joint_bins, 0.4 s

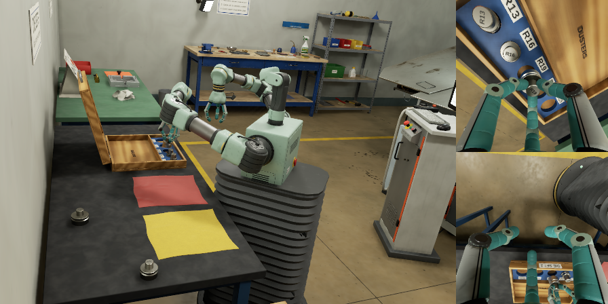R joints 119 60 -95 109 -118 132 77, 419 -334 151, 0 0 -100, -25 97 0, 50, tips 0 -33 147, 28 16 146, -29 17 147. L joints 106 0 -93 75 -122 110 81, 547 -66 91, 21 4 -98, 72 67 18, 17, tips 0 17 145, 13 -8 145, -16 -8 146. Torso joints 247. Base. Camera -331 1560 761, 31 -88 -36, -92 -37 10

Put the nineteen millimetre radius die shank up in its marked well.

128 128 128 128 128 128 128 89 128 128 128 128 128 128 128 128 128 124 118 123 98 142 136 102 30 128 126 127 127 129 128 130 129 126 128 128 128 128
